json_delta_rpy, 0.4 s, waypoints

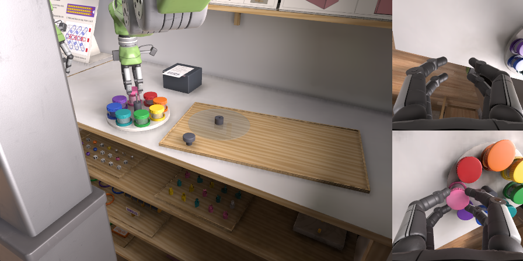R 458 284 869, 0 0 -100, -64 -77 0, 25, tips 19 -20 145, 18 21 145, -18 21 145, -18 -21 145. L 328 495 935, 0 0 -100, 23 -97 0, 40, tips 18 28 147, 18 -28 147, -18 -28 146, -18 28 147. Base. Camera -256 -385 1277, 74 43 -52, 51 -86 1

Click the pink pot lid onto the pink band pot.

{"right": {"position": {"x": 0.5, "y": 0.1, "z": -1.3}, "rotation": {"roll": 0.1, "pitch": -0.1, "yaw": 0.0}, "grip": 0.08, "thumb": {"thumb_x": -1.3, "thumb_y": 23.3, "thumb_z": -10.2}, "index": {"index_x": 2.0, "index_y": -35.0, "index_z": -18.0}, "middle": {"middle_x": 2.0, "middle_y": -34.0, "middle_z": -17.0}, "ring": {"ring_x": 2.0, "ring_y": 34.0, "ring_z": -17.0}}, "left": {"position": {"x": 0.0, "y": 0.7, "z": -0.4}, "thumb": {"thumb_x": -0.1, "thumb_y": 0.2, "thumb_z": 0.3}, "index": {"index_x": 0.0, "index_y": 0.4, "index_z": -0.2}, "middle": {"middle_x": 0.0, "middle_y": -0.1, "middle_z": -0.1}, "ring": {"ring_x": 0.0, "ring_y": 0.6, "ring_z": 0.2}}, "base": {"forward": 0.1, "left": 0.1, "turn_left": 0.0}}
